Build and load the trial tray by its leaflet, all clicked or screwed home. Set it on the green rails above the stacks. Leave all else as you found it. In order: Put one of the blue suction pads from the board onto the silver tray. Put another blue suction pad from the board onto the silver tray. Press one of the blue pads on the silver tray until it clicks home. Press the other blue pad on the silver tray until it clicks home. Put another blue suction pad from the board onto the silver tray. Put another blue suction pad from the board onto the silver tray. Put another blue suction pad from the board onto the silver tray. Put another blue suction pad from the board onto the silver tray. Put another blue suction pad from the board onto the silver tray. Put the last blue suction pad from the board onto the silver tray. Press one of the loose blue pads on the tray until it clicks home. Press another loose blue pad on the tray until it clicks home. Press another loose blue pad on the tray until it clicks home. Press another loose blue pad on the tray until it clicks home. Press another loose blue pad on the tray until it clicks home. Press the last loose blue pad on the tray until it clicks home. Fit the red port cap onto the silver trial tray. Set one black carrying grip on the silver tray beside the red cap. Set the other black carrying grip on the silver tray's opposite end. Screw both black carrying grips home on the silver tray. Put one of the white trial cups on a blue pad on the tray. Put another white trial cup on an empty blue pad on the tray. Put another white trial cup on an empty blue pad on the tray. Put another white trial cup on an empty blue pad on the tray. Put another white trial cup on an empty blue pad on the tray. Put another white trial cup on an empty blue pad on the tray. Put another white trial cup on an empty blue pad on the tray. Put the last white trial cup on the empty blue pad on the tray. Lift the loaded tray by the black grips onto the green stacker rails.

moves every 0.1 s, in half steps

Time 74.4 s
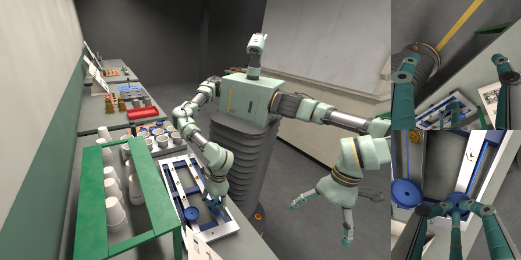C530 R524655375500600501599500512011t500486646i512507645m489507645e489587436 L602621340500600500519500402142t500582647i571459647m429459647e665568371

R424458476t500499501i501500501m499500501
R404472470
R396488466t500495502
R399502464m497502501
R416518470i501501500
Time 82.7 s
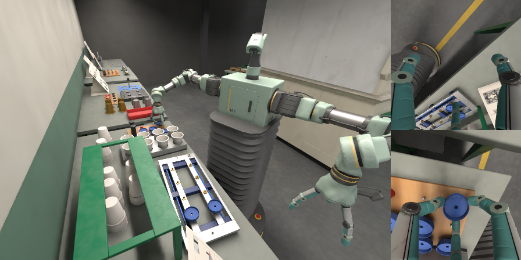C530 R431666575500600500599500512051t500468646i529516646m470517646e491578599 L602621341500600500519500402142t500582647i571459647m429459647e665567371

R501478502e508500504
R503458495
R508438478
R518430449
R530432416
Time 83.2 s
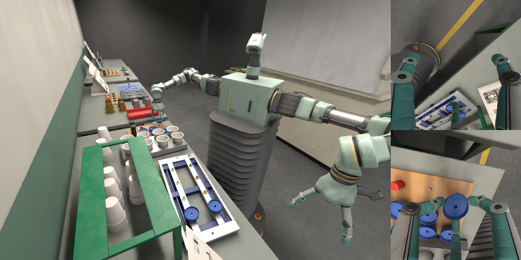C530 R432657571500600500599500512050t500468646i529516646m470517646e492576600 L602621341500600500519500402142t500582647i571459647m429459647e665567371

R539438392i493498499e489482496
R543442378e480494491
R542446374
R544446372
R544448372
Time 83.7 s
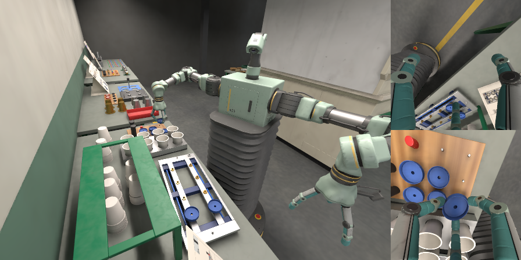C530 R440646546500600501599500512050t500468646i529517646m470517646e488574598 L602621341500600500519500402142t500582647i571459647m429459647e665567371

R545452371
R545458371
R545468368e414508438
R546478366
R547486364
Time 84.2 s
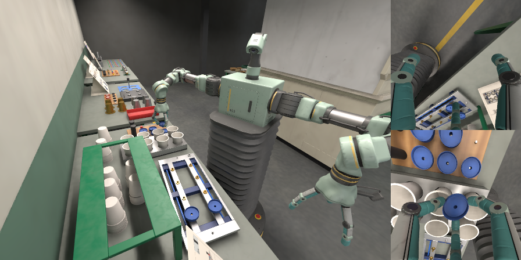C530 R449639520500600501599500512050t500468646i529517646m470516646e473574588 L602621341500600500519500402142t500582647i571459647m429459647e665567371

R547492364m507497499
R547494364
R547496364
R547498364
R547498364e413494347
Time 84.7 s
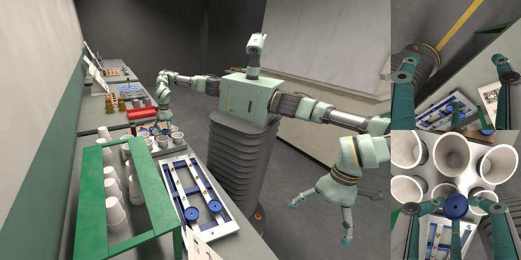C530 R458639492500600501599500512050t500468646i529517646m470517647e452574564 L602621341500600500519500402142t500582647i571459647m429459647e665567371

R547500364
R547498364i494497498m508497498
R547500364
R547500364
R547500364
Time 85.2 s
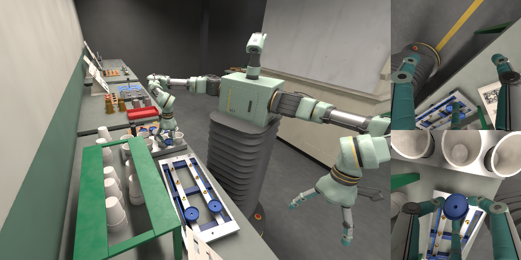C530 R468639464500600501599500512050t500468646i529516646m470517647e440574531 L602621341500600500519500402142t500582647i571459647m429459647e666567371

R547500364e491504335
R546500366
R546500366
R546500366
R547500364
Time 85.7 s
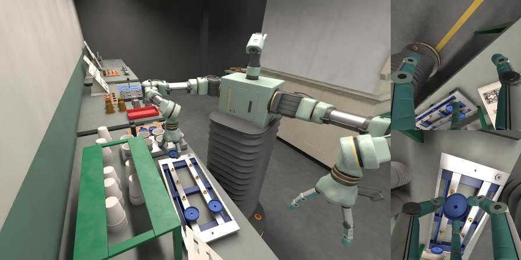C530 R477640437500600501599500512050t500468646i529516646m470518647e440575499 L602621341500600500519500402142t500582647i571459647m429459647e666567371

R546500366
R546500366
R546502366t500503499i493499498
R546502366
R546500366
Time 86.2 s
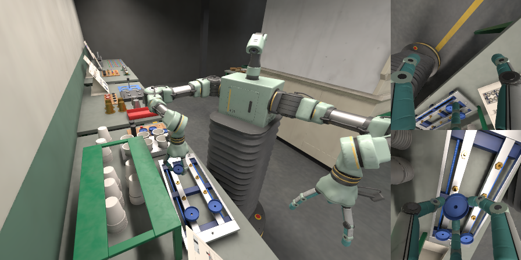C530 R486640409500600501599500512050t500468646i529517646m470517647e450576472 L602621341500600500519500402142t500582647i571459647m429459647e666567371

R542500374
R538498387
R530498416
R518498452
hold
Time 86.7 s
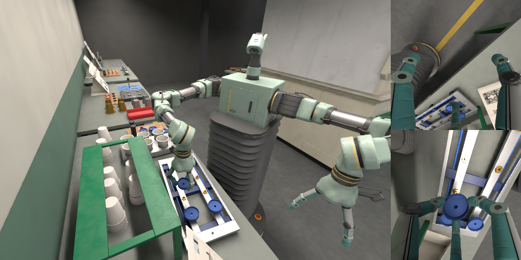C530 R492641390500600501599500512051t500468646i529517646m470517647e463576454 L602621341500600500519500402142t500582647i571459647m429459647e666567371

hold
hold
hold
R501526504
R502554506
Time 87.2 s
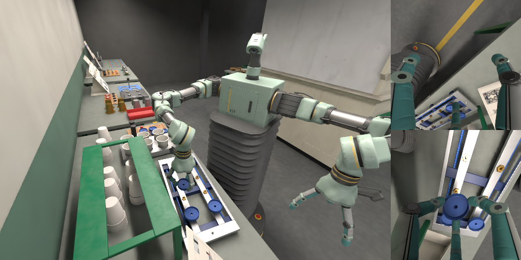C530 R492642389500600500599500512051t500468646i529517646m470517647e463576454 L602621341500600500519500402142t500582647i571459647m429459647e666567371

R502574506
R501572504
R501556504
R501542504
R501528504
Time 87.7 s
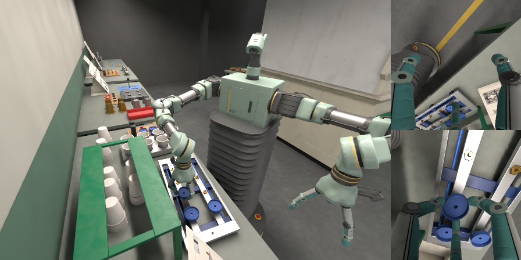C530 R493655390500600500599500512051t500468646i529517646m470517647e464585454 L602621341500600500519500402142t500582647i571459647m429459647e666567371

R500524503
R500514503
R500508503i495497498m509495497
Rm508496497
hold
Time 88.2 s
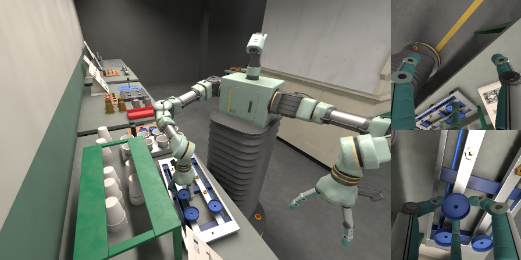C530 R493658390500600500599500512052t500466646i530518646m471517646e465587454 L602621341500600500519500402142t500582647i571459647m429459647e666567371

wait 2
Rt500503499i496498499m504498499
Rt500501500i499500500m501500500
Rt500499500i501500500m499501500
Rt500498500i502501500m498501500
Rt500497500i503501500m497502500
Rt500493500i506503500m494503500
Ri504502500
hold
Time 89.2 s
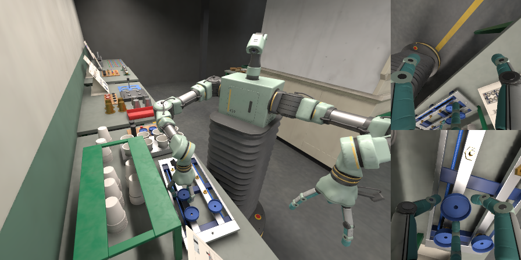C530 R493658390500600500599500512067t500458647i536521646m464521646e465587454 L602621341500600500519500402142t500582647i571459647m429459647e666567371

hold
Ri501500501
R500480503
R500450503i501500500
R494424515
R486416534
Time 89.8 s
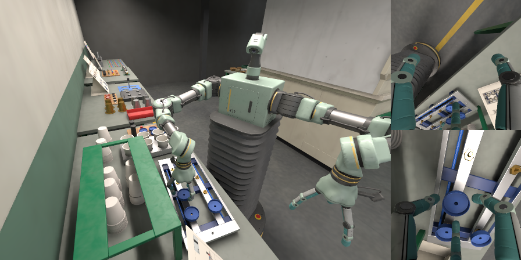C530 R492653390500600500599500512070t500456647i537522647m463521646e464583454 L602621341500600500519500402142t500582647i571459647m429459647e666567371

R475434564
R463464591
R463504591
R473542568
R486556537
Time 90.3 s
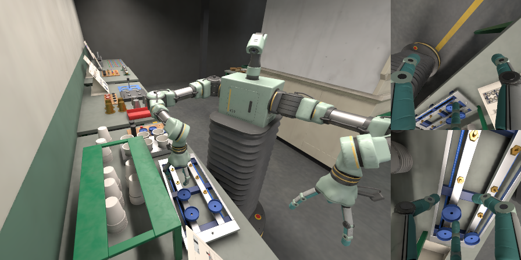C530 R487646403500600500599500512071t500456647i538522646m463521646e454580466 L602621341500600500519500402142t500582647i571459647m429459647e666567371

R497542515500500500500
hold
hold
hold
hold
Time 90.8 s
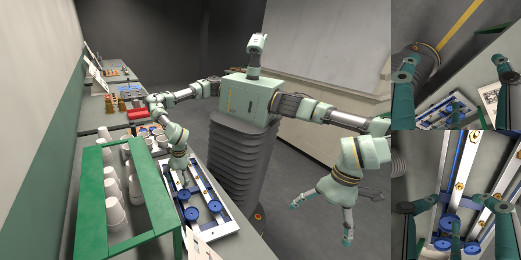C530 R486653406500600500599500512071t500456647i538522646m463521646e453583468 L602621341500600500519500402142t500582647i571459647m429459647e666567371

B499499500
B492495500
B479488499
B467481498
B464479498
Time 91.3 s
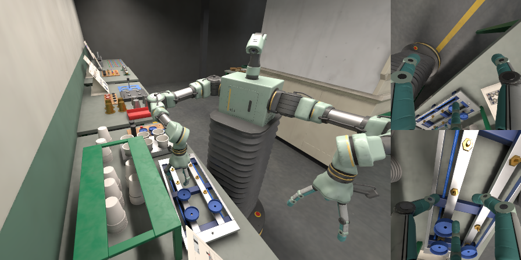C530 R487653413500600501599500511071t500456647i538522646m463521646e454583476 L603622347500600501519501402142t500582647i571459647m429459647e667567379

B470482498
B483490499
hold
R496508480
hold
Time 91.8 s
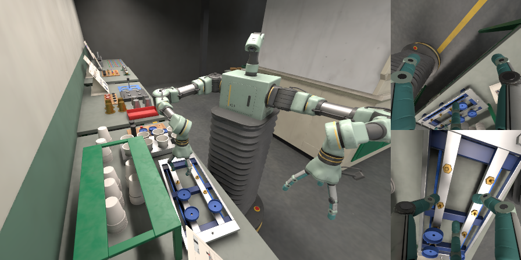C530 R488653424500600500599500511071t500456647i538522646m463521646e457583485 L604621358500600500518500402142t500582647i571459647m429459647e667567388

hold
hold
hold
hold
hold
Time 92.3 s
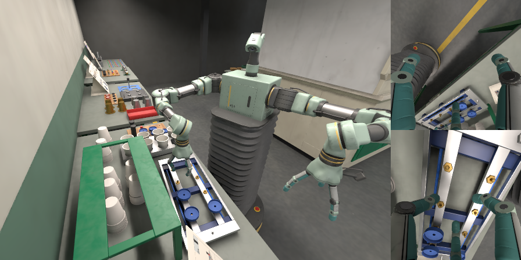C530 R489652424500600500599500511071t500456647i538522646m463521646e456583486 L604620359500600500518500402142t500582647i571459647m429459647e668567388

hold
hold
hold
hold
R487490531500506500500
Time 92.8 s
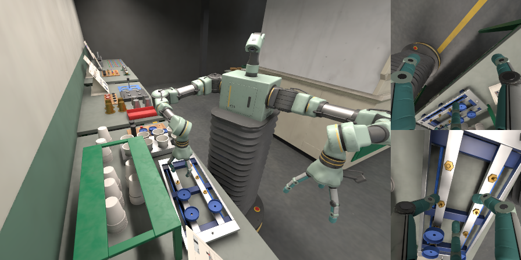C530 R489653423500600500599500511071t500456647i538522646m463521646e456583485 L604621358500600500518500402142t500582647i571459647m429459647e668567388

R472486558500512500500
R453480589500518500500
R443476610500522500500
R437472623500524500500
R436470628500526500500
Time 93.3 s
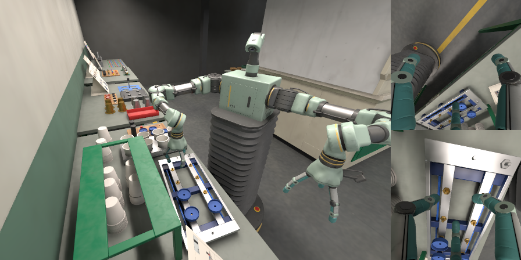C530 R480649439500600500600500500071t500456647i538522646m463521646e448581502 L604621358500600500518500402142t500582647i571459647m429459647e668567388

R438470630500526500500
R436472628500526500500
R436472628500526500500
R436474628502526499500
R436474628502526499500
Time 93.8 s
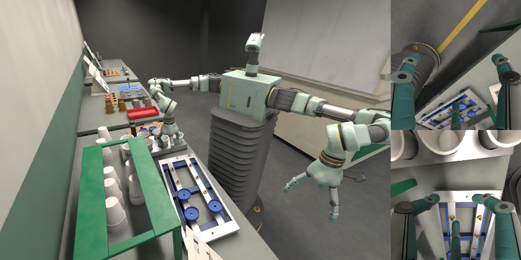C530 R469644462500600499599500483071t500456647i538522646m463521646e442578530 L604621358500600500518500402142t500582647i571459647m429459647e668567388

R436476628502526499500
R435480630500526500500
R436486631500526500500
R436490631500526500500
R438494630500526500500
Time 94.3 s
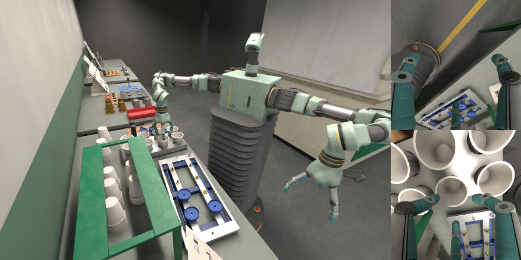C530 R454641490500600499593500464071t500456647i538522646m463521646e446575560 L604621358500600500518500402142t500582647i571459647m429459647e668567388

R436496628501526502500
R435498630501526502500
R435500630503526500500
R436500631502526499500
R438506630500526500500
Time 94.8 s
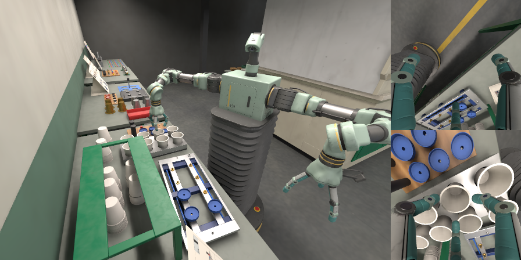C530 R441641516500600500585500448071t500456647i538522646m463521646e457574584 L604621358500600500518500402142t500582647i571459647m429459647e668567388

R436512628500526500500
R438522627501528502500
R438530624501528502500e547500552 Le497500497
R440540623501526502500e541502541
R444548615500524500500e532504530
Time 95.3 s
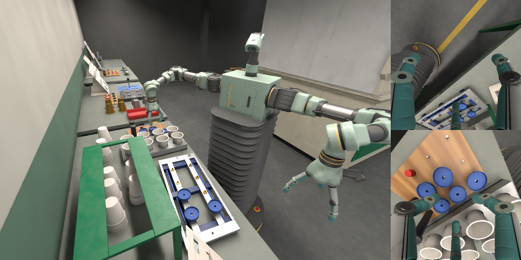C530 R429644538500600500575500434071t500456647i538522646m463521646e468573597 L604621358500600500518500402142t500582647i571459647m429459647e668567388

R458558588500520500500e517504515
R476562556500516500500
R490548526
R498526510
hold
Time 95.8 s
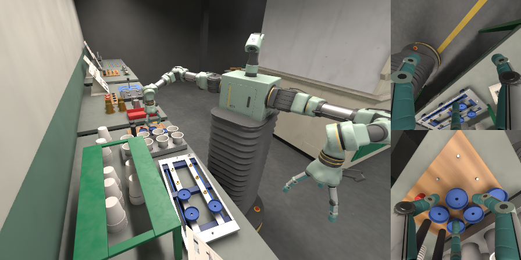C530 R422656552501600500567499426071t500456647i538522646m463521646e470574599 L604621358500600500518500402142t500582647i571459647m429459647e668567388

hold
hold
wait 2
R502498499
R503498497
hold
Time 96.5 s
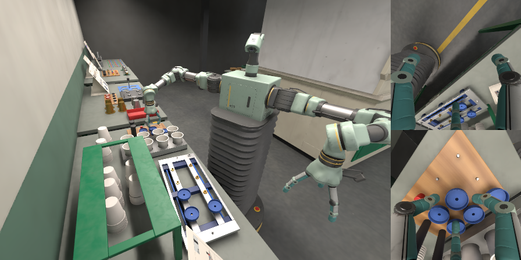C530 R422656552500600500567500426071t500456647i538522646m463521646e470574599 L604621358500600500518500402142t500582647i571459647m429459647e668567388

hold
hold
hold
R502516499
R502536499501500502500
R502550499
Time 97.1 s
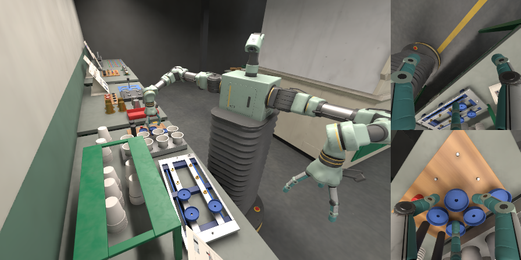C530 R423660552500600500567500426071t500456647i538522646m463521646e469574598 L604621358500600500518500402142t500582647i571459647m429459647e668567388

R503548500t500504500i497498500m503498501
R503536500t500512500i490494500m510494501
R503524500t500512500i490494500
Rt500512500i490494500m510494500
Rt500501499i498499499m503499499
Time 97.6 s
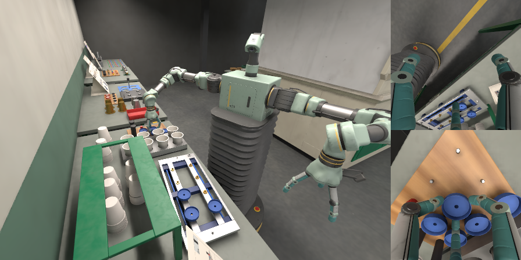C530 R423666551500600500567501426054t500466648i531518647m469517648e467575596 L604621358500600500518500402142t500582647i571459647m429459647e668567388

Rt500504498i494497498m506497497
hold
hold
Ri496498499
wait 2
R501484502
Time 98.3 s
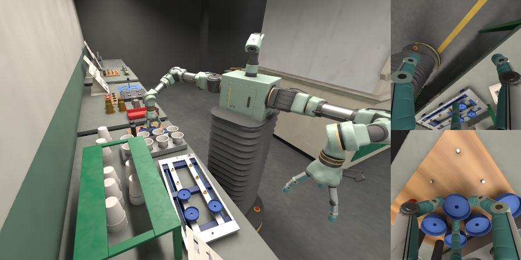C530 R423666551500600500567501426052t500466646i530517646m471517646e467575596 L604621358500600500518500402142t500582647i571459647m429459647e668567388

R503468500
R510442490
R520422474i497498499m503497499
R534412450
R546410427500498500500
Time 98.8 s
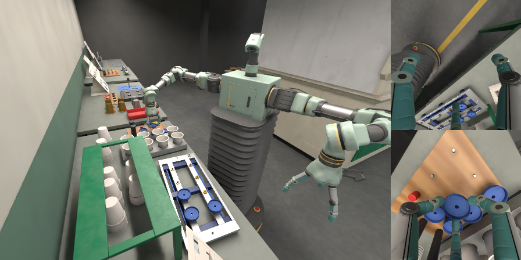C530 R425656548500600500567500426052t500466646i530517646m471517646e469573598 L604621358500600500518500402142t500582647i571459647m429459647e668567388

R556412411
R562416401
R566424398
R568436394499498498500
R572454388
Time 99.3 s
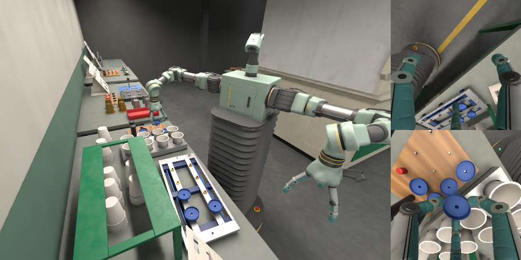C530 R437640529499600500568501426052t500466646i530517646m471517646e464573593 L604621358500600500518500402142t500582647i571459647m429459647e668567388

R574470384e438504419
R575484380500498500500e435500403 Le497496500
R575490380500498500500e431498392
R577496379e436498379
R578498380500498500500i497497499m502497500
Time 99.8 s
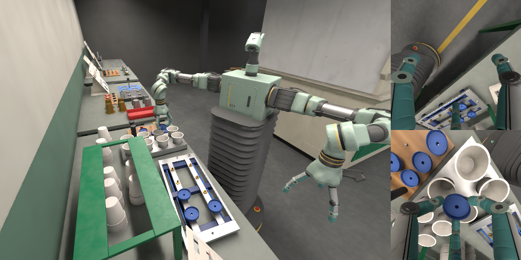C530 R451636505499600500569501427052t500466646i530517646m471517646e452573575 L604621358500600500518500402142t500582647i571459647m429459647e668567388

R578498380
R575498380499498498500
R575500380499498498500
R575502380
R578502380499498498500e484512343
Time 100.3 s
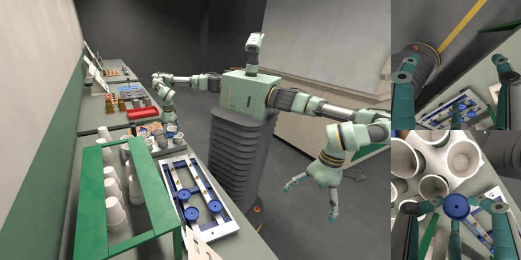C530 R466636480500600501569501428052t500466646i530516646m470516646e443575546 L604621358500600500518500402142t500582647i571459647m429459647e668567388

R578502380e496510342
R577504382498496501500e505506344
R575504380
R575504380
R575504380499498498500
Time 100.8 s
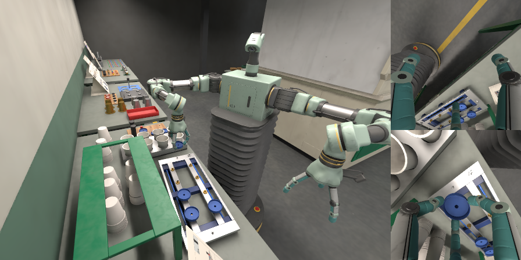C530 R482638456499600501571501429052t500466646i530516646m470516646e444577514 L604621358500600500518500402142t500582647i571459647m429459647e668567388

R577504382
R575504383499498498500m504498499
R575504383
R575502383
R575502383497498500500
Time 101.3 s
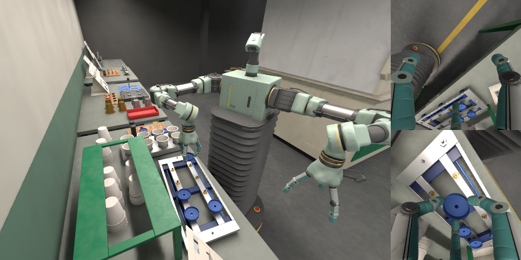C530 R497639431500600501571501430052t500466646i530516646m470516646e455579487 L604621358500600500518500402142t500582647i571459647m429459647e668567388

R574502381
R574504381
R574504384498498501500
R568504394
R559502411498498501500
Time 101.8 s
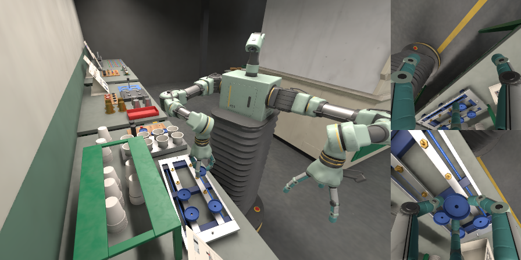C530 R510640409500600501572501431052t500466646i530516646m470516646e473579466 L604621358500600500518500402142t500582647i571459647m429459647e668567388

R538500441
R519498472
hold
L498496504
hold
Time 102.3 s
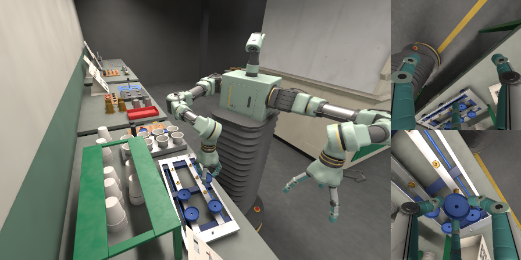C530 R516641399499600501572501431052t500466646i530516646m470516646e480579460 L604621358500600500518500402142t500582647i571459647m429459647e668567388

hold
hold
hold
hold
R499498506
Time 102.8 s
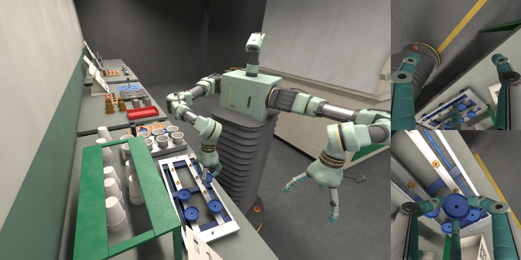C530 R516641399499600500572501431052t500466646i530516646m470516646e480579460 L604621358500600500518500402142t500582647i571459647m429459647e668567388

hold
hold
hold
R500526503
R498554501
R498574501
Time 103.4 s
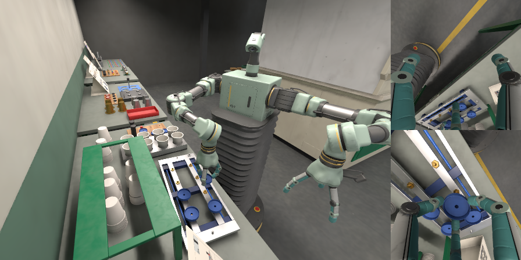C530 R516644400499600500572501431052t500466646i530516646m470516646e480581460 L604621358500600500518500402142t500582647i571459647m429459647e668567388

R498572501
R500556503
R500540503
R501528504
R500522503
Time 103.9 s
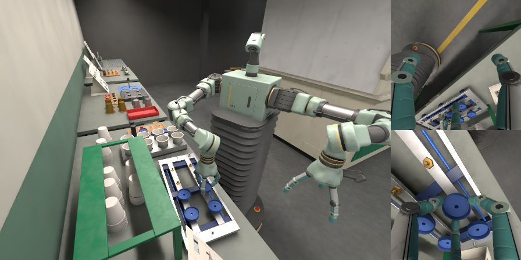C530 R516655399499600500572501431053t500466646i531517646m470517646e481589460 L604621358500600500518500402142t500582647i571459647m429459647e668567388

R500514503
R500508503
hold
R500500503
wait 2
Rt500502499i497499499m502498499
Rt500501500i499500500m501500500
Rt500499500i501501500m499501500
Rt500497500i502501500m498502500
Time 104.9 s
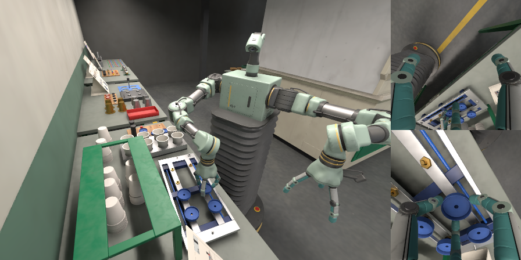C530 R516658399499600500572501431058t500464646i534518646m468518646e482590460 L604621358500600500518500402142t500582647i571459647m429459647e668567388

Rt500496500i503502500m496502500
Rt500494500i505503500m494503500
Rt500495500m495503500
Ri502502500
hold
hold
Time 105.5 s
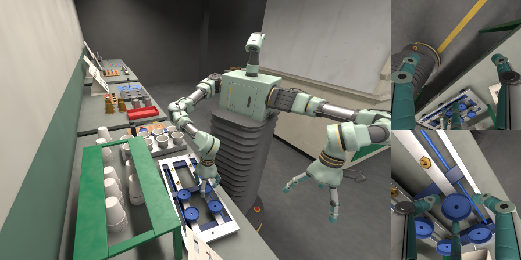C530 R516658399499600500572501431070t500457646i538521646m462521646e482590460 L604621358500600500518500402142t500582647i571459647m429459647e668567388

R500482503
R500454503
R488432517
R470428542
R448442573
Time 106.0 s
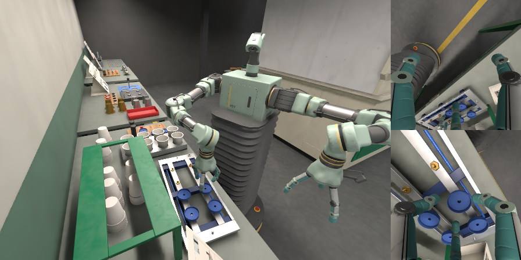C530 R514649402499600500572501431070t500457646i538521646m462521646e478585461 L604621358500600500518500402142t500582647i571459647m429459647e668567388

R430460595
R419474609
R414482616
R412484617
R415486617
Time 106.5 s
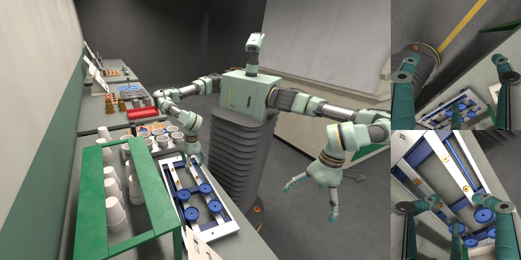C530 R497644423499600500572500431070t500457646i538521646m462521646e460582480 L604621358500600500518500402142t500582647i571459647m429459647e668567388

R415488617502502499500
R415488617
R412488617
R412488617
R413488619
